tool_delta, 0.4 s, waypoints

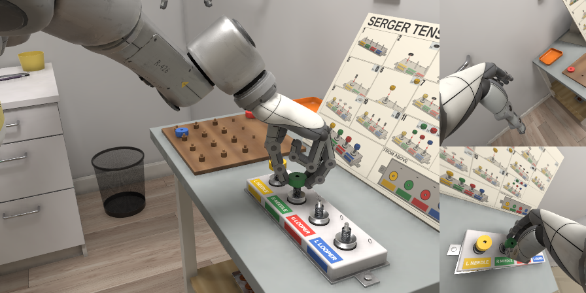R 109 334 617, 0 100 1, 100 0 -10, 20, tips 16 32 134, 26 67 135, 7 69 136, -11 47 60. L -96 135 1251, 0 100 0, -97 0 -24, 104, tips 9 10 133, 25 -112 135, 6 -113 135, -11 -113 131. Base. Camera 1222, -2 41 91, 100 4 0

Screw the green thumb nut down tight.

R500502500500500607486t502516495i498491497m499490496r500500500 L499500500500500500500 B500500500
